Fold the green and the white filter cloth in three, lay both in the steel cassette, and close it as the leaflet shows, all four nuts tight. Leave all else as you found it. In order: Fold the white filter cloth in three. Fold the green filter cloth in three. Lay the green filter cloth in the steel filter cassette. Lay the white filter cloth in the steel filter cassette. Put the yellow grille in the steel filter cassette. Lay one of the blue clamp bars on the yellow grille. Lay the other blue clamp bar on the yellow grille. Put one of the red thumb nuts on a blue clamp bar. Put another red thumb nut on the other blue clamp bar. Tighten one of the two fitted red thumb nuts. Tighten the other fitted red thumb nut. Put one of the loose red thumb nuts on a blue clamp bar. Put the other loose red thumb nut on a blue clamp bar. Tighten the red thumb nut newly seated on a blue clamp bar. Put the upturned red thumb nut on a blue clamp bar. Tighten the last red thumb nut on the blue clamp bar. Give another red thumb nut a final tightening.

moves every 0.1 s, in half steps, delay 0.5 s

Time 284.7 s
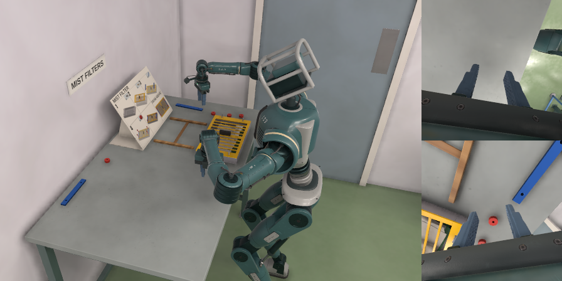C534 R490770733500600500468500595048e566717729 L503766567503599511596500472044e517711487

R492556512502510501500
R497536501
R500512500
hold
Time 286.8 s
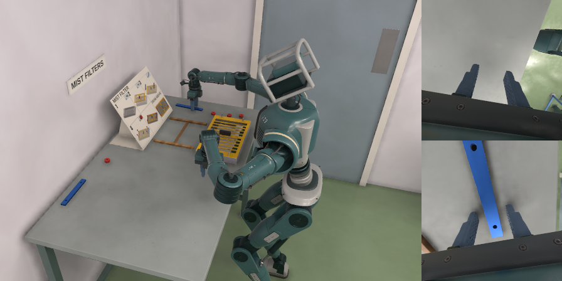C534 R480792751500600500534500594048e546727717 L503766567503599511596500472044e517711487

hold
hold
hold
hold
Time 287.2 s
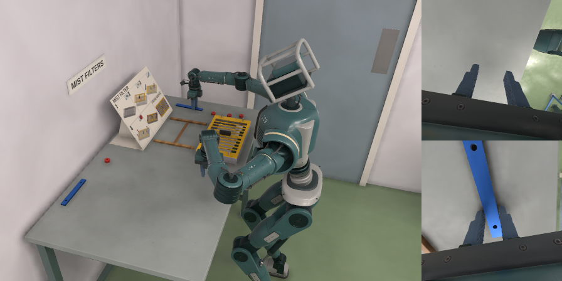C534 R480792751500600500534500594022e546727717 L503766567503599511596500472044e517711487

R500472500
R500442500
R500414500 L501500498
R501404498
R501408498
R501426498
R500458500
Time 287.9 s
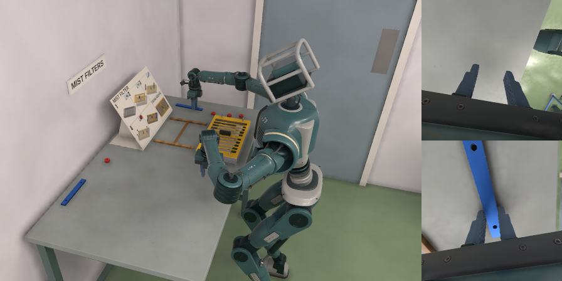C534 R480790751500600500534500594021e546726717 L503766567503599511596500472044e517711487

hold
R500500500
hold
hold
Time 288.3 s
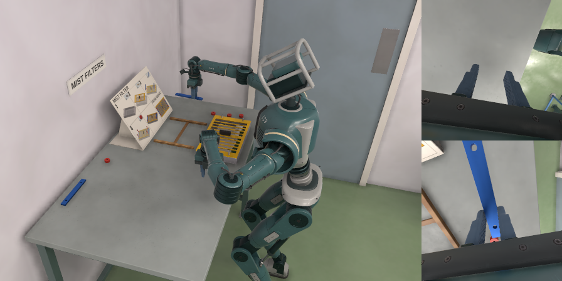C534 R480771751500600500534500594021e548718718 L503766567503599511596500472044e517712487

B499501496
B496504489
B493508480
B490511472
B488514464
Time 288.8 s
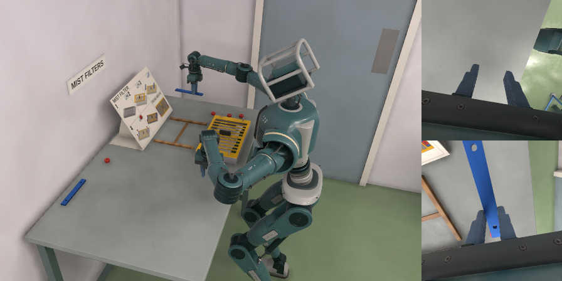C534 R480766751500600500534500594021e547715717 L503766567503599511596500472044e517712487

B486517457
B484520450
B482522444
B480524437
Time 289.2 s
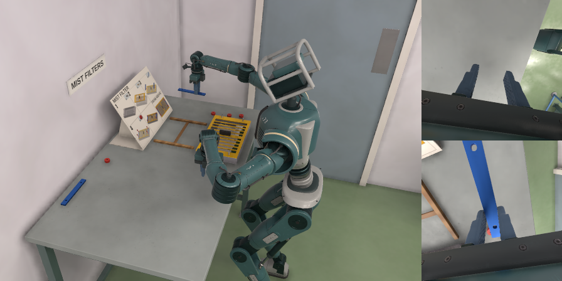C534 R485766753500600500537500593021e551715717 L503766568504599511595500469044e515712488

B478527431
B477529427
B476531423
B475532420
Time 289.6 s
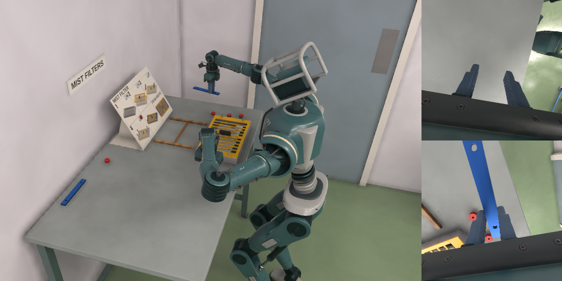C534 R508766756500600500548500588021e569715713 L503766571505599510591500458044e506711490

B474533417
B473534415
B473534414
B474534414
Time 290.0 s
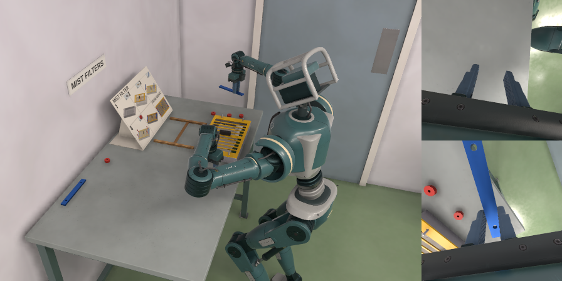C534 R546766757500600500564500577021e597715702 L504766575507599509581500441044e491711496

B474534414
B474534415
B474533418
B475531421
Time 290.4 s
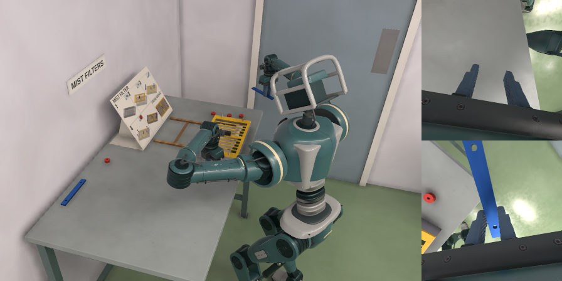C534 R591766747500600500581500559021e628715681 L507766581509599507564500423044e475711506

B476530425
B478528430
B479526435
B481523440
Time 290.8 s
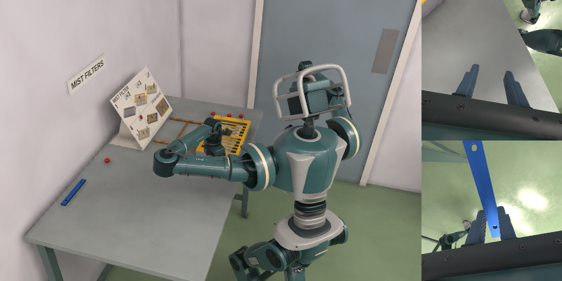C534 R634766726500600500593500537021e653715653 L511766586510599505543500410044e462711522

B483521446
B485518453
B487515461
B490512469
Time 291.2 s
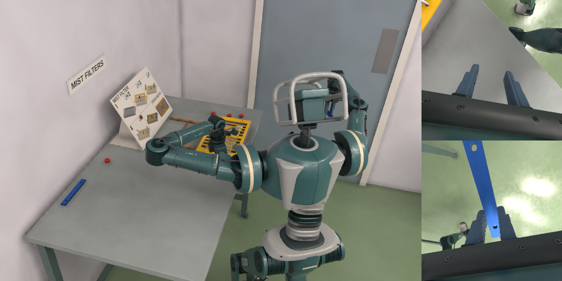C534 R666766698500600500599500516021e669715623 L516766589511599502522500402044e453711537

B492509477
B495506484
hold
hold
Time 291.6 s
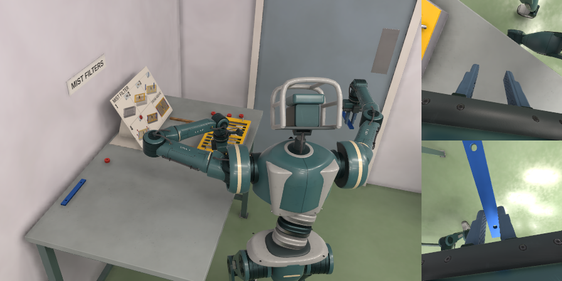C534 R685766674500600500600500500021e676715600 L519766590511599501506500400044e449711550

hold
hold
hold
L459504493500502504500
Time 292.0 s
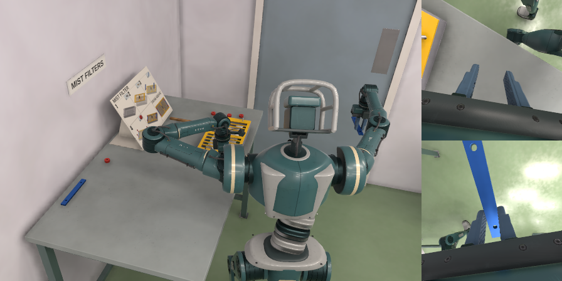C534 R693766662500600500600500492021e678715588 L521766591512599500499500400044e448712556

L416506487500504509503
L388508481501504512500
L386508480502504514500
L385508482502506514500
